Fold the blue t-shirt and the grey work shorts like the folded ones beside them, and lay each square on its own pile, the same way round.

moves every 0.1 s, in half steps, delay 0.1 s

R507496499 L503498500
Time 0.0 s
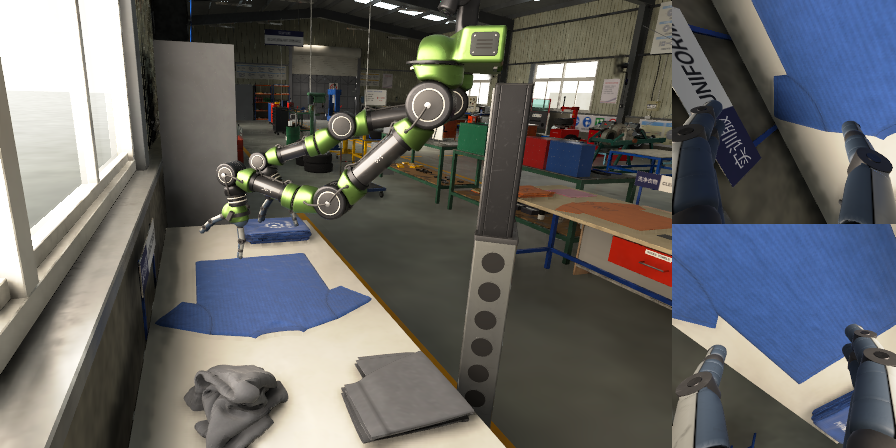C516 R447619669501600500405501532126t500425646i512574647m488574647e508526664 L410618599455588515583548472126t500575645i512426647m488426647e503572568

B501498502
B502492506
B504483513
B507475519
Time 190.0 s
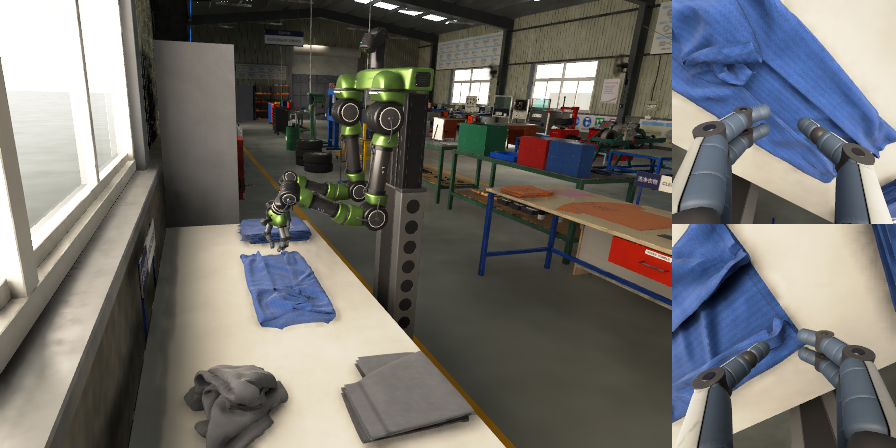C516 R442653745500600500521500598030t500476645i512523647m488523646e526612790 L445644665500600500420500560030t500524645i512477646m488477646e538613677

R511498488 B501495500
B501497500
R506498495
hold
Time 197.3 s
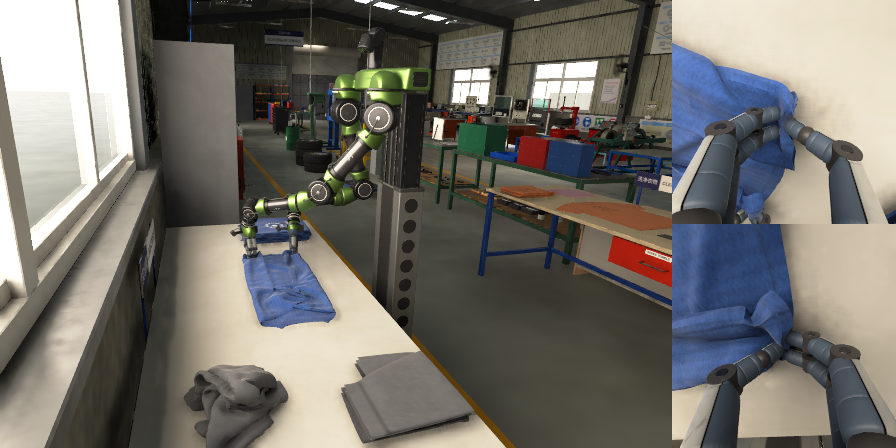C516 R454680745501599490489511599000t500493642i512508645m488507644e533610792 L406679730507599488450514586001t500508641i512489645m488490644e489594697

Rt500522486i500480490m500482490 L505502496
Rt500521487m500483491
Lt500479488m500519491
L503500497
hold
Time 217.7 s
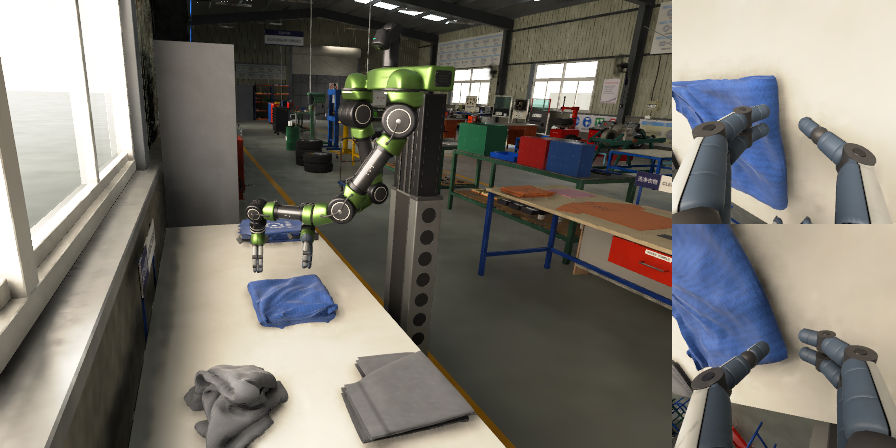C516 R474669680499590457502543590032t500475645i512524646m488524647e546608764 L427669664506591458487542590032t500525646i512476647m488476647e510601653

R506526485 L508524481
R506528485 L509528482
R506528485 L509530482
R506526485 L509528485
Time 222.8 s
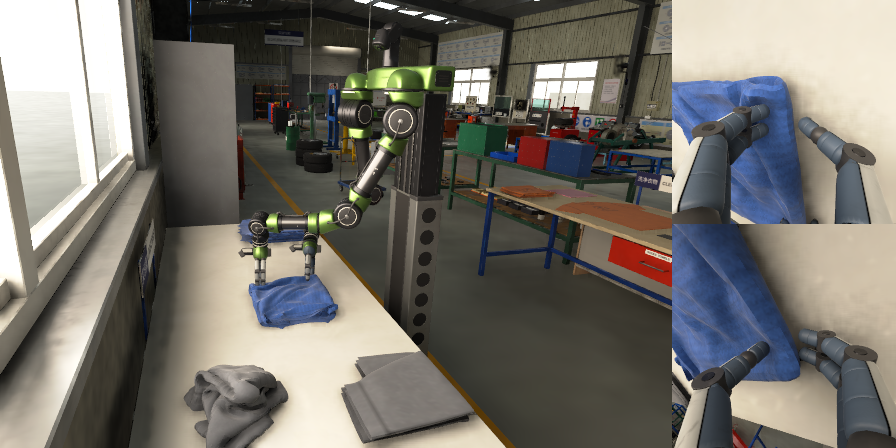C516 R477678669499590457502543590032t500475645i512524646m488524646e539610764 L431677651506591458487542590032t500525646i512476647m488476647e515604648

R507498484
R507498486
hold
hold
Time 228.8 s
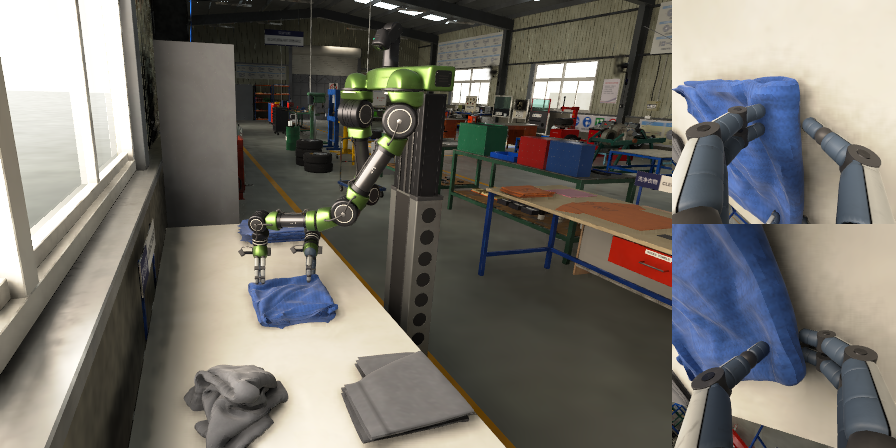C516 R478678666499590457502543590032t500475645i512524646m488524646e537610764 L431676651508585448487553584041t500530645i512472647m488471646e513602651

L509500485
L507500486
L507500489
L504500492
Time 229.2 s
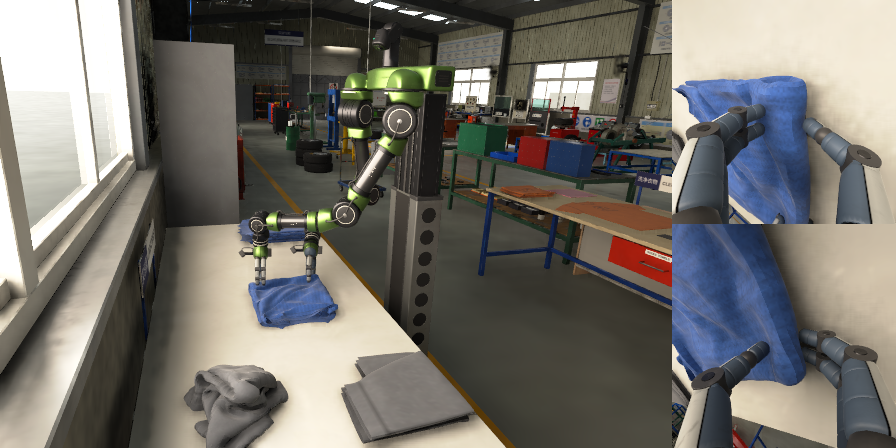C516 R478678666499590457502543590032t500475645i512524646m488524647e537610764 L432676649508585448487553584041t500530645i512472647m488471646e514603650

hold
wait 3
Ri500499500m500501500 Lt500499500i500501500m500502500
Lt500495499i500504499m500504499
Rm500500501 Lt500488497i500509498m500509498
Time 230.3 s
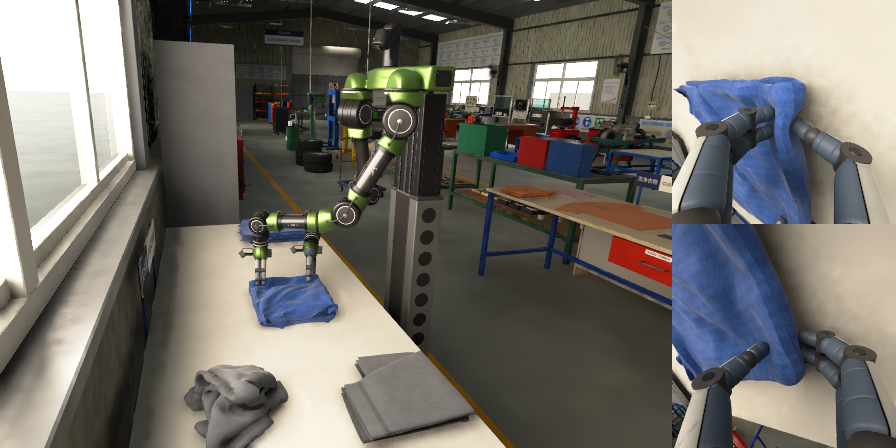C516 R478678666499590457502543590029t500476645i512523646m488522647e537610764 L432676649508585448487553584013t500514641i512484644m488484644e514603650

Rt500514495i500489497m500489496 Lt500503503i500499502m500499502
Rt500510497i500492498m500492498
Rt500504500i500496500 Lt500503501i500498501m500498501
Rt500499502i500500501m500500501 L502500499t500505502i500497501m500496501
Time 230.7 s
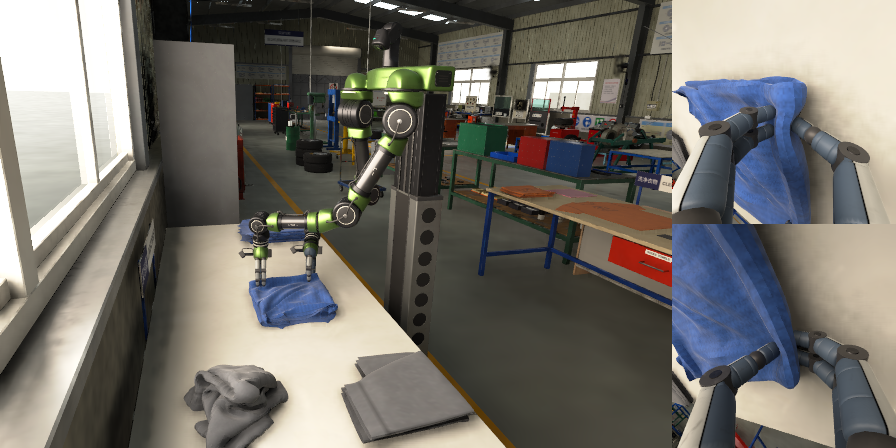C516 R478678666499590457502543590009t500488642i512514644m488514644e537610764 L432677649508585448487553584017t500517644i512483646m488483646e514603650

Rt500498502i500501501 Lt500507502i500495501m500494501
Rt500498501i500501501m500501501 Li500495501
Rt500498501i500501501
Lt500499500i500501500m500501500
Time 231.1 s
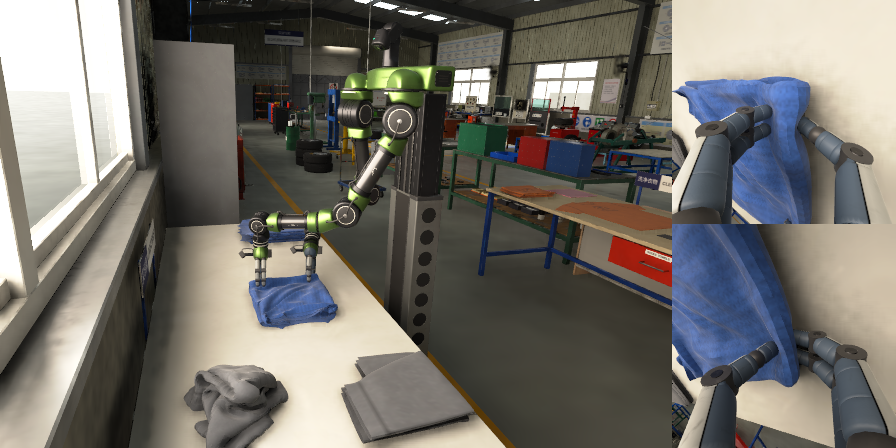C516 R478678666499590457502543590015t500484644i512516646m488516646e537610764 L432677649508585448487553584027t500523646i512479647m488478647e514603650

Rt500498501i500501501m500501501 Lt500499500i500501500m500501500
R503500500t500498501i500501500m500502501 L503500500t500497500i500503500m500502500
Rt500497501i500502500m500502501 Lt500492497i500506498m500505498
R501502502 Lt500483494i500513496m500513496
Lt500480491i500516494m500516494
Rm500501500 Lt500488496i500510497m500510498
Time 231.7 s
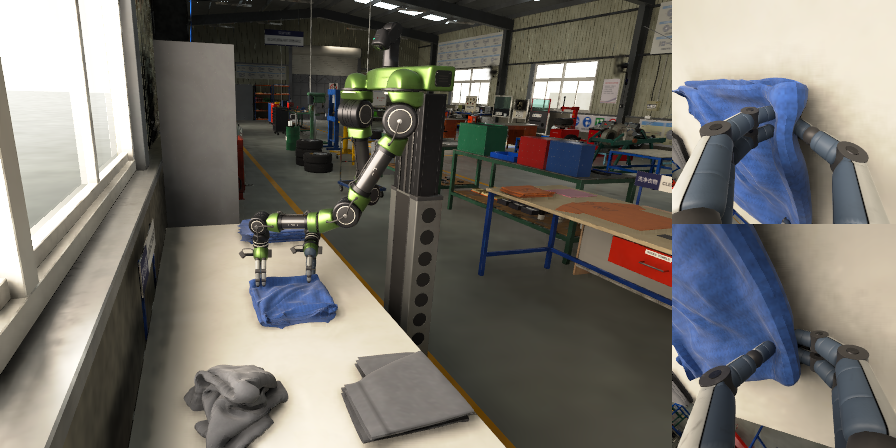C516 R478678666499590457502543590019t500482645i512518646m488517646e537610764 L432677649508585448487553584006t500510642i512487644m488487644e514603650

L500500500t500496499i500505499m500504499
Rt500501500i500499500m500499500 Lt500499500i500503500m500502500
Rt500504499i500497500m500496499 Lt500500501i500502500m500501500
Rt500511496i500492498m500491497 L503500500t500501501i500501500m500500501
Rt500515494i500489496m500488496 L503500500t500501501i500500501m500500501
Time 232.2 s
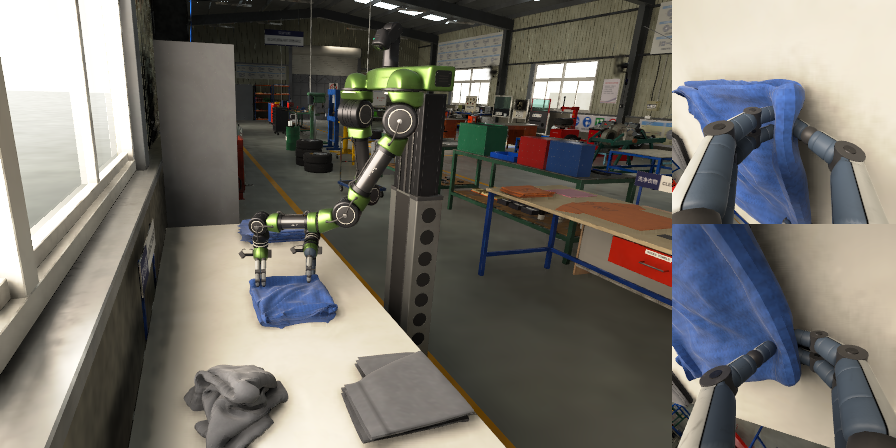C516 R478678666499590457502543590012t500486644i512515646m488514646e537610764 L432677649508585448487553584009t500513644i512487645m488486645e514603650

Ri500490497m500490497 Li500501500
Rt500509497i500493498 Lt500496499i500504499m500504499
Ri500493498m500492498 Lt500492497i500507497m500507497
Rt500519491i500486494m500485494 Lt500483492i500514494m500513494
Rt500525485i500480491m500479490 Lt500475486i500522490m500521491
R503500500t500526485m500479490 Lt500475485m500521490
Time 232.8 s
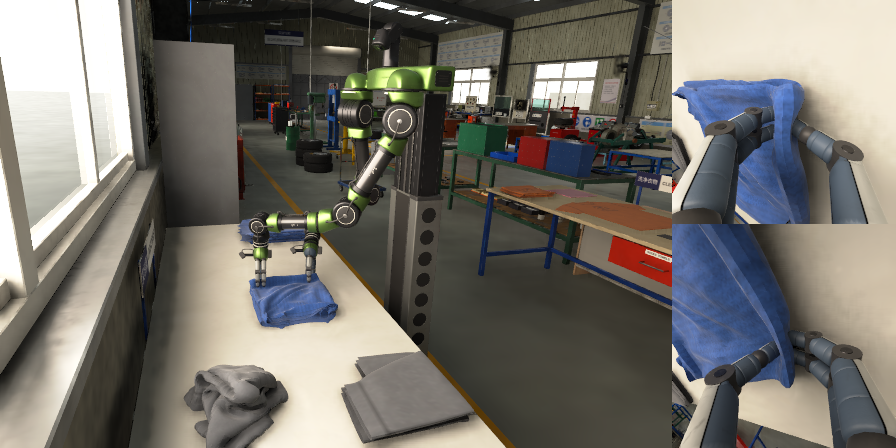C516 R478678666499590457502543590004t500489643i512510645m488511645e537610764 L432677649508585448487553584004t500510643i512489645m488488645e514603650

Ri500480491
Li500521490m500521490
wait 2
R503488500503500500500 L502488499503500500500
R503476497504500502500 L502476499504500502500
R505464496504500502500 L503464497507500502500
R503456495505500503500 L503458497510500502500
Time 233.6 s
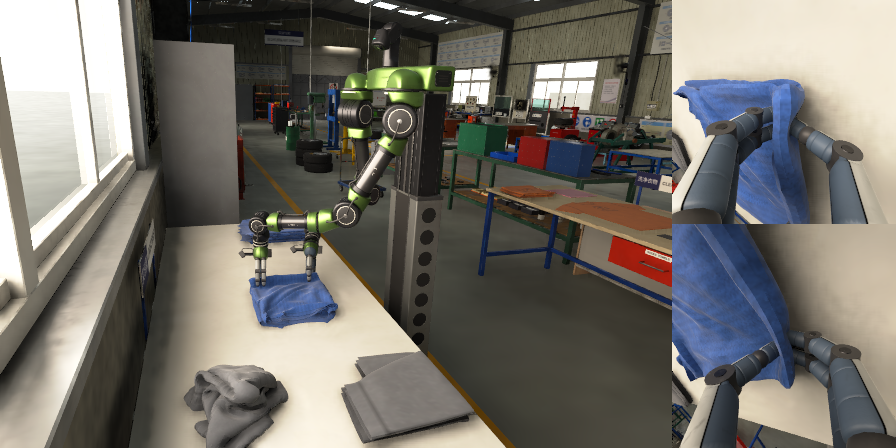C516 R478676666499591459502541591004t500489643i512510645m488511645e538610765 L432675649507586449487552585004t500510643i512489645m488488645e515604649

R503452495507500502500 L503452497510500502500
R503448495507500502500 L503450497511500504500
R503446495507500502500i500480490 L503446497511500504500
R503442495507500502500 L502444499513500503500
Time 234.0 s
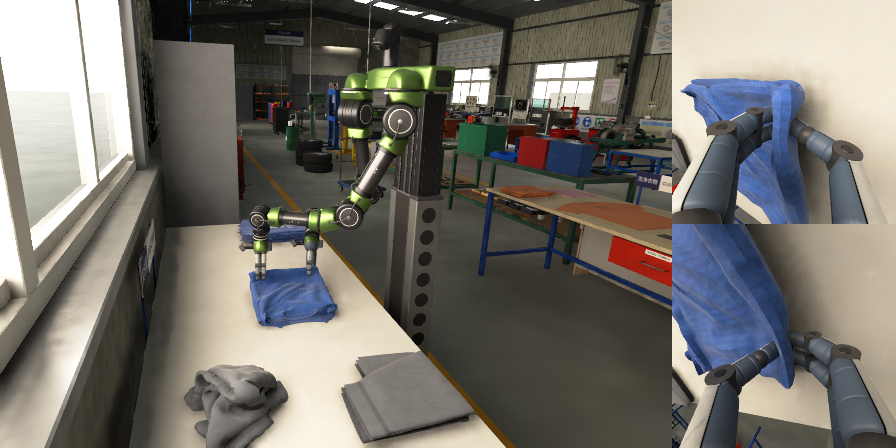C516 R478669665498592462502538592004t500489643i512510645m488511645e537610766 L432668648506588454486547587004t500510643i512489645m488488645e517605648

R502440496507500502500 L502442499513500503500
R503438497508500504500 L502440499515500503500
R503438497510500502500 L502438499515500503500
R503436497510500502500 L502436499515500503500
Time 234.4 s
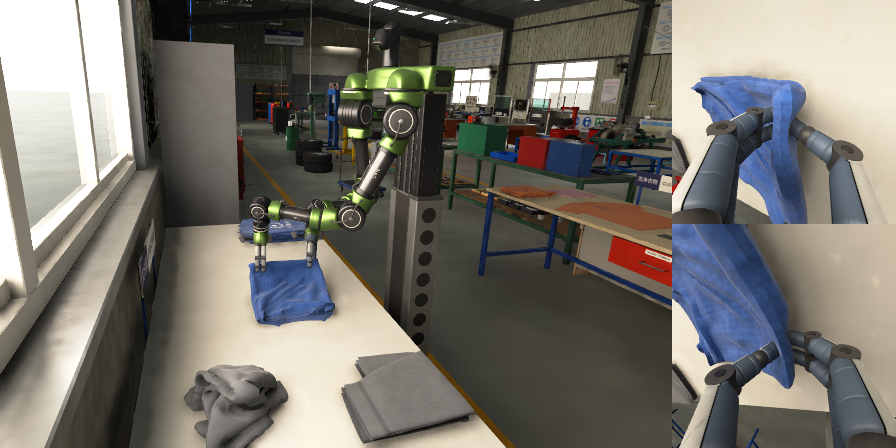C516 R478661665497594465501535594004t500490643i512510645m488511645e537610766 L432660648504591459486541590004t500510643i512489645m488488645e518605647

R503436497510500502500 L502436499514500504500
R503434497508500504500 L500436500514500504500
R500436500508498504500 L499436498515498503500
R498436501510498502500 L497436500515496503500
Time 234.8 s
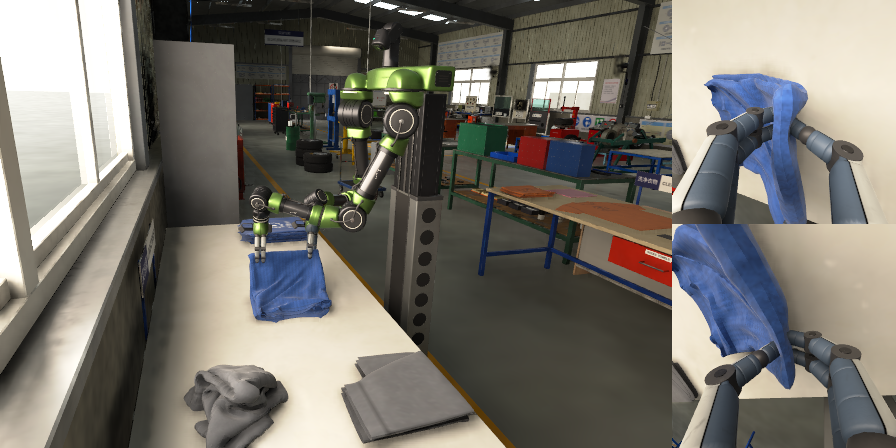C516 R479650665495595470500530595004t500490643i512510645m488511645e534610765 L432649649502595468485532594004t500510643i512489645m488488645e518605645

R497438503510496502500 L496438498514496504500
R494438502511496504500m500478489 L496438498514496504500
R494440505511494504500 L496440498511496504500
R494442505508494504500 L496442498511494504500
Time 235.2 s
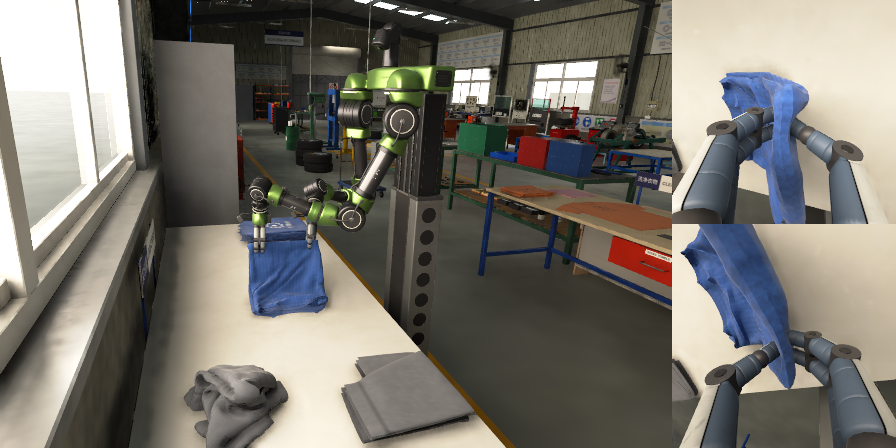C516 R478640665494597475498525597004t500490643i512510645m488511645e532611762 L431640648501597475482524595004t500510643i512490645m488488645e517605644

R492444506508494504500 L496444498508494504500
R491448508508494504500 L496446498508494504500
R491450508508494504500 L495448497507494502500
R494452508508494504500 L496454498507494502500
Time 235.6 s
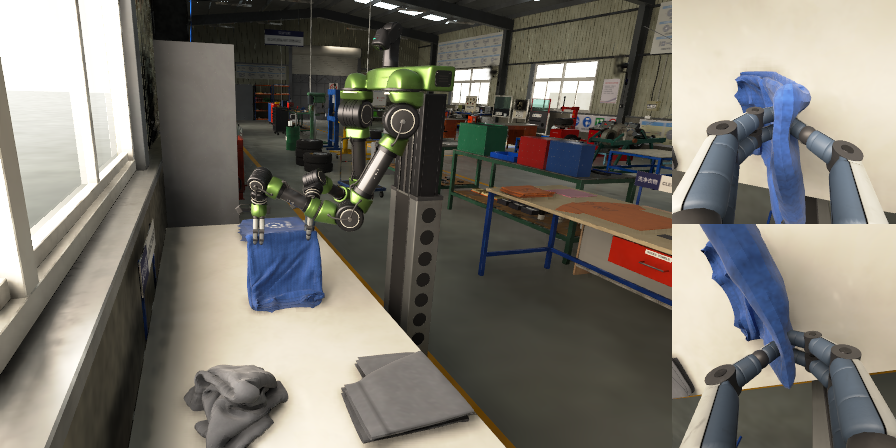C516 R476631666492598479494520598004t500490643i512510645m488511645e528612757 L430631648499598480479519596004t500510643i512490645m488488645e515604643

R492456506507496502500 L496456498507494502500
R494462508507496502500 L497462500507496502500
R497474505 L497472500
R498486504
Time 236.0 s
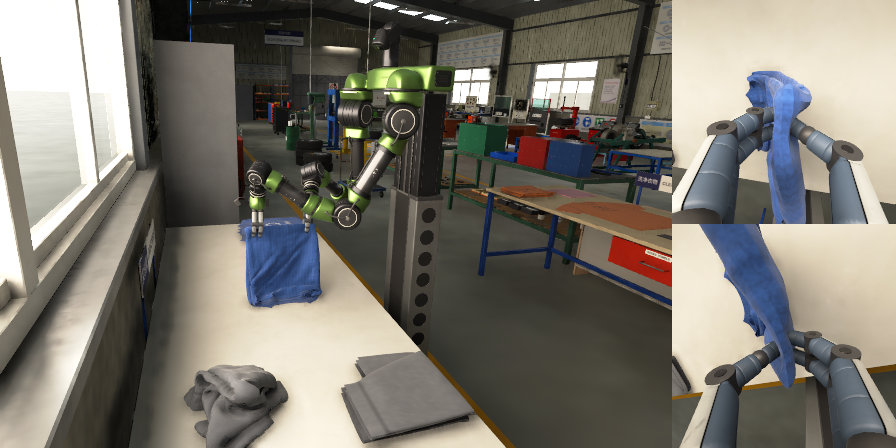C516 R474625667491598483492516598004t500490643i512510645m488511645e525613754 L429625648499599484476515596004t500510643i512490645m488488645e512603642

hold
hold
hold
R503498500
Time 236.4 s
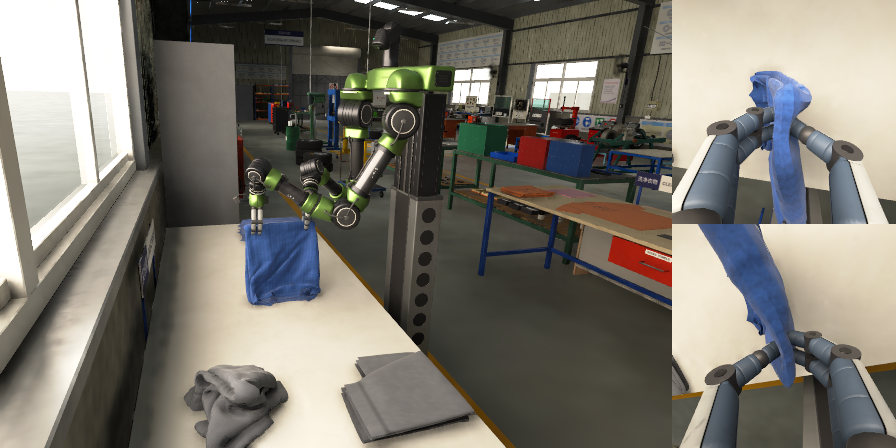C516 R474624668491598484491516598004t500490643i512510645m488511645e525613753 L429623648499599484476515596004t500510643i512490645m488488645e512602642

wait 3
R503498500
R503492500e499494498 L503492500e500494500
R503480500e499480498 L503478500e500480500
R503462500e499464498 L503462500e500462500
R503446500e496452495 L503444500e497450500
R503434500e494446492 L503434500e494444499
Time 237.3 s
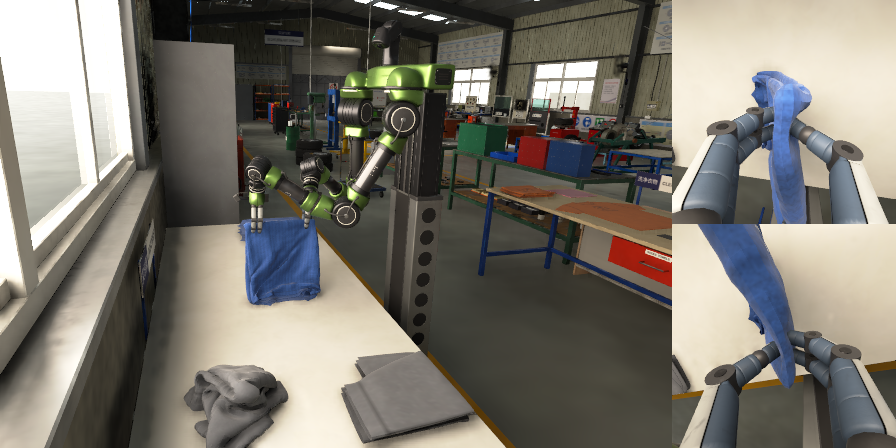C516 R474620668491598484491516598004t500490643i512510645m488511645e525609753 L429620648499599484476515596004t500510643i512490645m488488645e512598642

R503434500e495446494 L503434500e494442499
R501438502e496444495 L501438502e497442500
R501440502e497444497 L501440502e497442500
R501442502e499444498 L501440502e499442498
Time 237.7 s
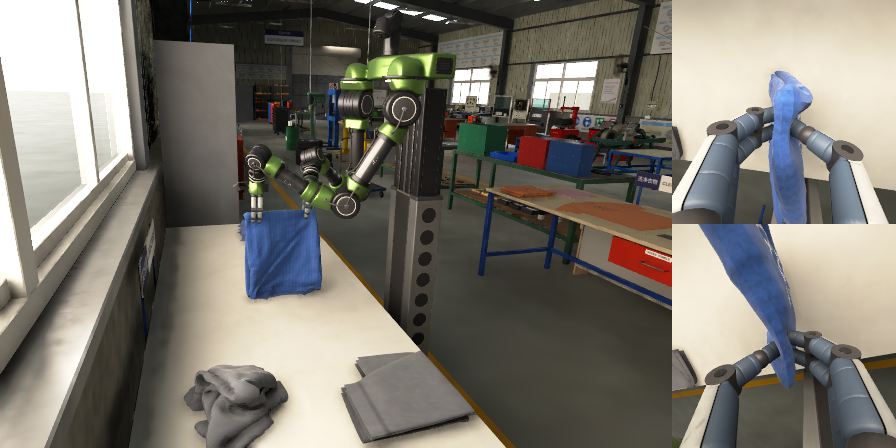C516 R474610668491598484491516598004t500490643i512510645m488511645e524600752 L429610648499599484476515596004t500510643i512490645m488488645e512589642

R503442500e499444498 L503440500e499442498
R503442500e499444498 L503442500e499442498
R503444500e499444498 L503442500e500442500
R503444500e499444498 L503444500e500444500
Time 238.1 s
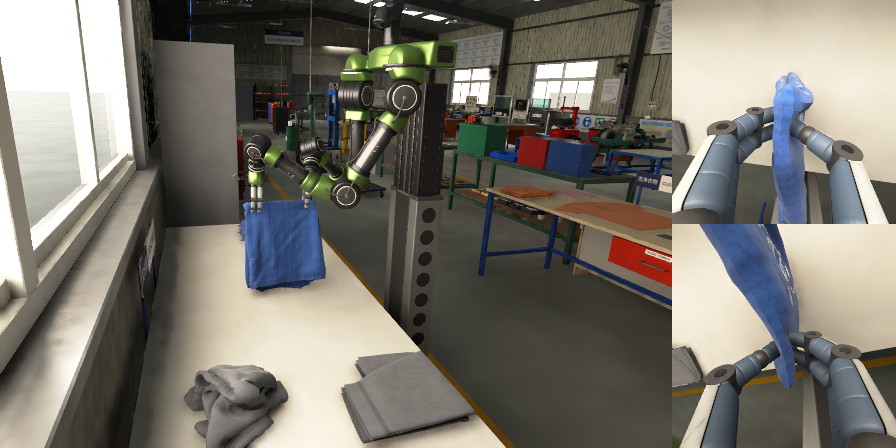C516 R474601668491598484491516598004t500490643i512510645m488511645e524591752 L429601648499599484476515596004t500510643i512490645m488488645e511580642

R503450500e501444502 L503450500e502444499
R503462500e504450505 L501462502e504452499
hold
L503490500
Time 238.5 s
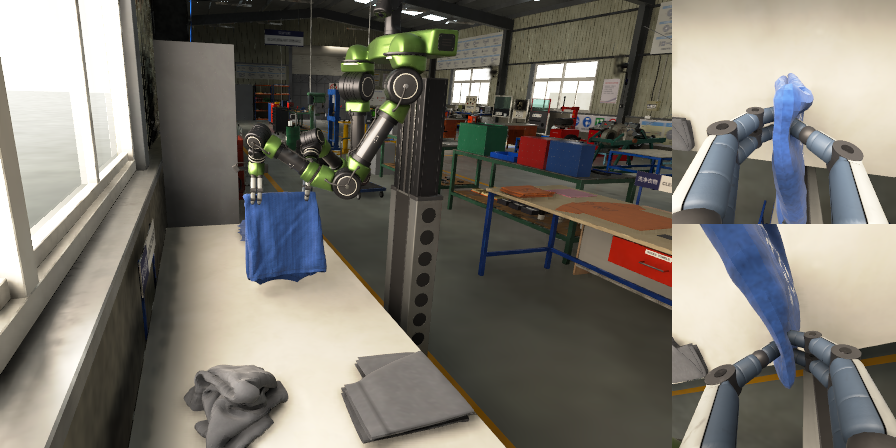C516 R474593668491598484491516598004t500490643i512510645m488511645e525583753 L429593648499599484476515596004t500510643i512490645m488488645e512572642

hold
hold
hold
hold
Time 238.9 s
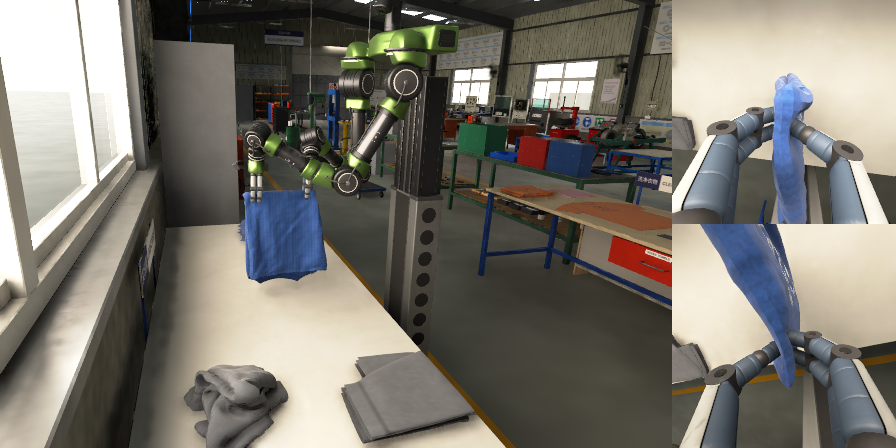C516 R474593668491598484491516598004t500490643i512510645m488511645e525582753 L429593648499599484476515596004t500510643i512490645m488488645e512572642

R503498500
hold
hold
hold
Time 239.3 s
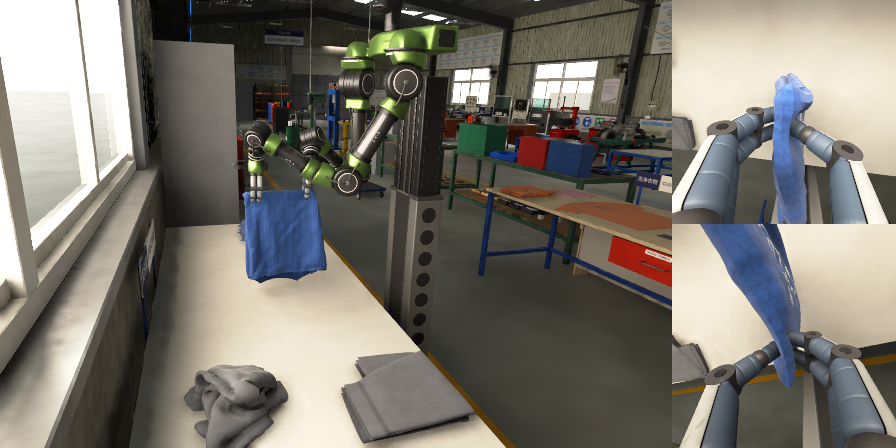C516 R474593668491598484491516598004t500490643i512510645m488511645e525582753 L429593648499599484476515596004t500510643i512490645m488488645e512572642

hold
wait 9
R501498502 L502498499501498502500
R496496501504496502500 L499496496504494502500
R490494503508492504500 L494494489508490504500
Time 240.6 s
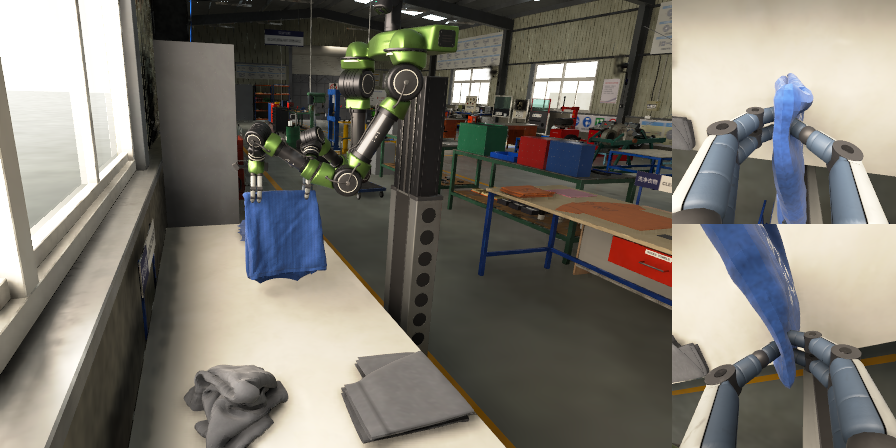C516 R474593668491598484491515598004t500490643i512510645m488511645e525582753 L429593648498599485475514596004t500510643i512490645m488488645e512572642

R483494504512486505500 L490492485512488505500
R477492503514484507500 L489492480514486507500
R474492503514482507500t500525485 L488492479514484507500
R473492504515482509500 L487492477515482509500
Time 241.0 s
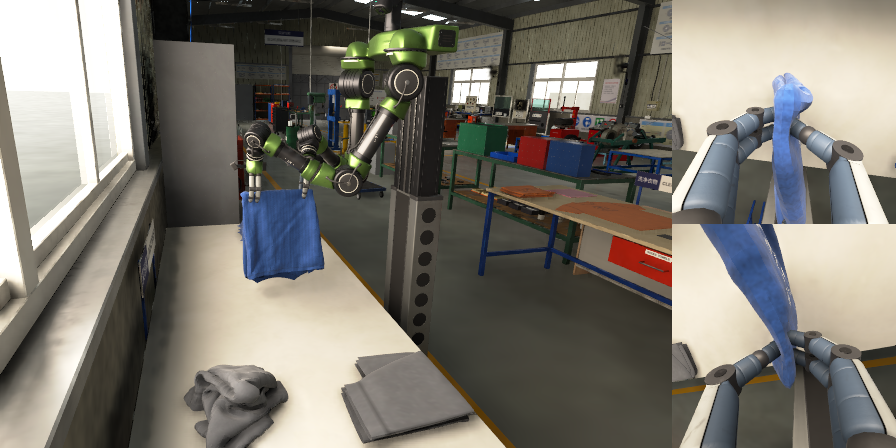C516 R470592668489599490483508598004t500490643i512510645m488511645e521583748 L427592645496600491468507594004t500510643i512490645m488488645e512572640

R471492506516482510500 L487490477516480510500
R468492505516480510500 L488490476517480512500
R465490505517480512500 L487490475517478512500
R464490504517478512500 L486492473517478512500
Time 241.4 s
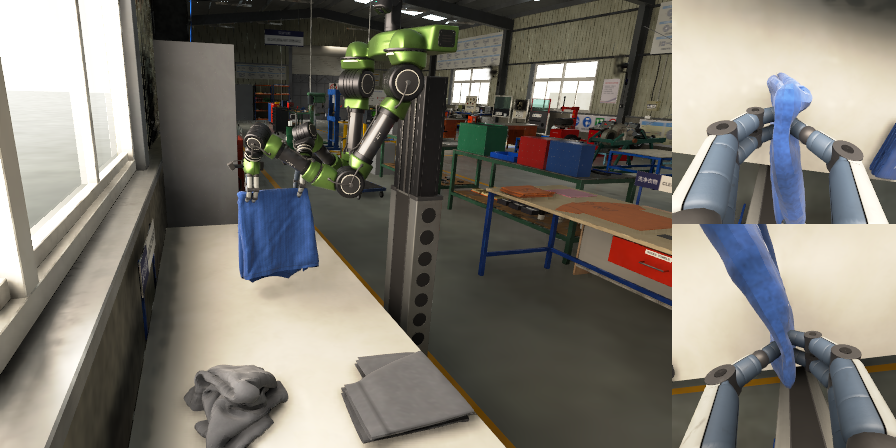C516 R465591669485599497472499596004t500490643i512511645m488511645e516582743 L424591642491600500458497591004t500510643i512490645m488488645e514573637

R463492505517476514500 L486492473517476514500
R460492505517476514500 L486492473517476514500m500521490
R460494505517476514500 L486492473516476516500
R458494503518474516500 L487494472517474517500
